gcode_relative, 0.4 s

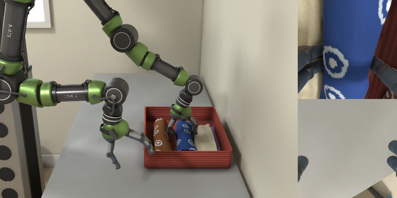R 364 -237 956, 50 0 -87, 87 1 50, 110, tips 0 -64 146, 12 63 147, -12 63 147. L 565 149 840, 17 1 -99, -99 -1 -17, 53, tips 0 34 145, 12 -36 147, -12 -36 147. Base. Camera 428 -1305 1587, -1 93 -37, 100 1 0

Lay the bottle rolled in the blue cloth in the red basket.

T1 G91 G1 X0.0 Y0.0 Z0.0 A0.0 B0.0 C0.0 S110.1
T2 G91 G1 X-3.7 Y-0.2 Z-2.2 A0.0 B0.3 C0.0 S38.0
